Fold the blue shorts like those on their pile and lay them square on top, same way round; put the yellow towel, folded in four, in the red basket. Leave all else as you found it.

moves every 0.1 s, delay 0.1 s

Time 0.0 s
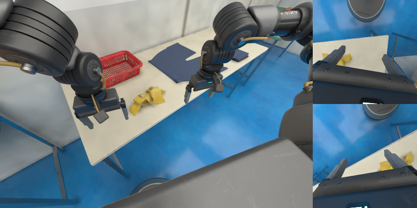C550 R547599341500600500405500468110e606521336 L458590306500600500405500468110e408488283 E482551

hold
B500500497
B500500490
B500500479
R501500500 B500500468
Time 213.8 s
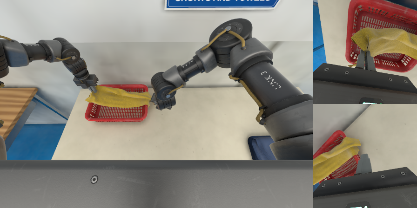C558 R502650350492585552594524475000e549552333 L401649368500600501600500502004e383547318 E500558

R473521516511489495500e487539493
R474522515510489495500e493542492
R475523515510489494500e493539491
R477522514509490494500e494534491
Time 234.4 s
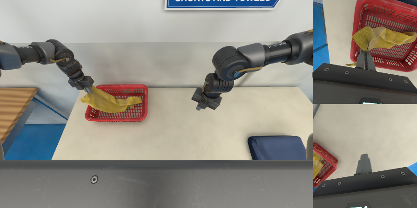C558 R554633329499600509587506452000e610539323 L396646365500600501600500500004e378544314 E500558

L510458496499503500500
L510457497500503500500
L508457497500503500500
L505456498499503500500
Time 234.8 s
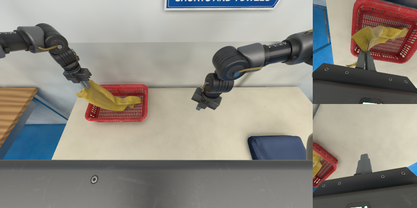C558 R554633329498600509587506452000e610539323 L400630364500600501600500496004e376534312 E500558

L503457498499503500500e502472495
L502457499500504500500e502471494
L500455499500505501500
L498455498500506500500e504469492
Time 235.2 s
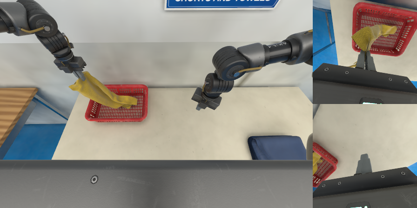C558 R554633329498600509587506452000e610539323 L401612363500600501600500491004e376523309 E500558

L495453497500506500500e505466490
L494453496499506500500e505468489
L493455496499506500500e507467488
L492458496500507500500e507468488
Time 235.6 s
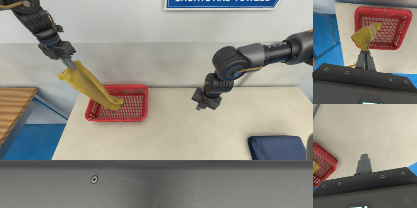C558 R554633329498600509587506452000e610539323 L399593362501600500598500483004e378510305 E500558

R500500500 L489460495500507501500
L487464494500507501500
L481468493500508500500e503478485
L474471492500508500500e502478484
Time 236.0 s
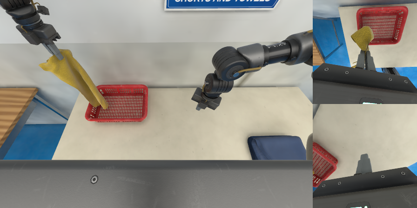C558 R554633329498600509587506452000e610539323 L394577360500600500596500473004e379500299 E500558

L468473490500508500500e499482484
L465476489500507500500e497487485
L468482490500506500500e497492488
L474486492500505501500e498495492
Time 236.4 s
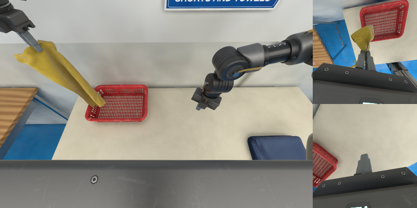C558 R554633329498600509587506452000e610539324 L381567356501600501593500463004e379493293 E500558

L485493495
L495497498
L500500500499501500500
hold
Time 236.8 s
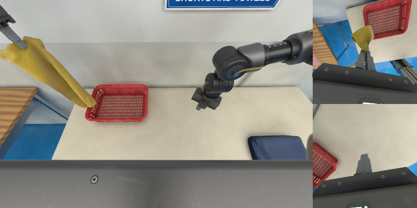C558 R554633329499600509587506452000e610539323 L376564354500600500592500460004e379493292 E500558

L501500500
hold
hold
hold
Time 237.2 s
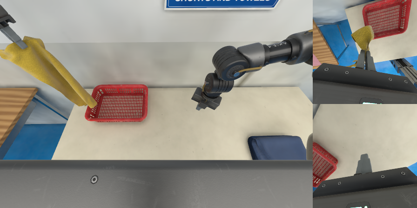C558 R554633329498600509587506452000e610539323 L376564354500600500591500459004e379493292 E500558

hold
hold
hold
B500500501
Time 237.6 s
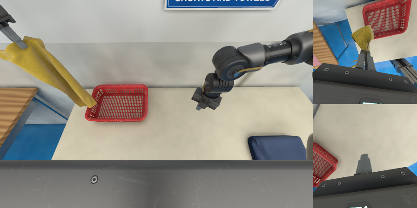C558 R554633329498600509587506452000e610539323 L376564354500600500591500459004e379493292 E500558

B500500508
B500500523
R499500500 L499500499 B500500540
L496500498 B500500555
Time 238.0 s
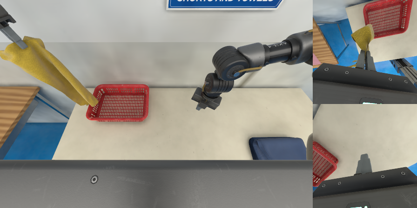C558 R554633329498600509587506452000e607539325 L376564354500600500591500459004e377493290 E500558

R496499500 L495501498501500499500 B500500564
B500500571
L499500498 B500500574
B500500572
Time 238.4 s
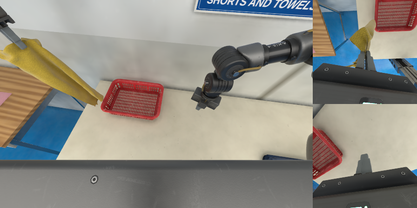C558 R554633330499600509587506452000e607539326 L376564354501600500591499459004e376493288 E500558

B500500566
B500500556
L501499501 B500500541
L502499501 B500500525
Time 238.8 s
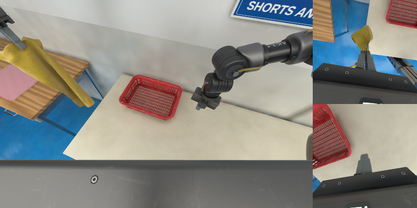C558 R554633330499600509587505452000e609539325 L376564353501600501591499459004e377493290 E500558

R502500500
R504500499 L505499501
hold
hold
